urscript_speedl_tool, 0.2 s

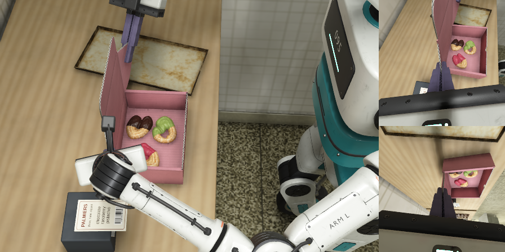R -160 917 832, -25 76 -60, 93 0 -38, 2. L -174 917 546, -18 77 62, 96 0 27, 2. Base. Camera 1094, 0 83 56, 100 0 0

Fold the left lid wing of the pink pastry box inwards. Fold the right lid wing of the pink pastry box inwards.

speedl(in_tool([-0.005, 0.027, 0.005, 0.49, -0.01, 0.55]), a=5) # right
rq_move(255) # right
speedl(in_tool([0.003, 0.032, 0.004, 0.49, 0.01, -0.55]), a=5) # left
rq_move(255) # left
set_base([0.000, 0.000, 0.00])
